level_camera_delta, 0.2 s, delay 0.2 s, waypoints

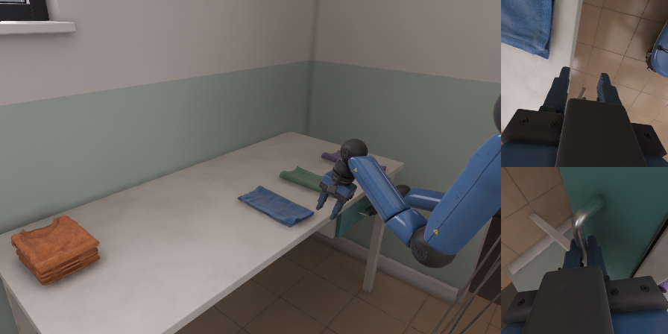R 524 777 1343, -20 71 68, -56 -65 51, 12. L 253 582 1003, -20 96 18, 72 27 -64, 43. Base. Camera 1484, 1 40 92, 100 -2 0

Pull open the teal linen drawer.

R522501481500499500489 L500499500500500500500 B500500500
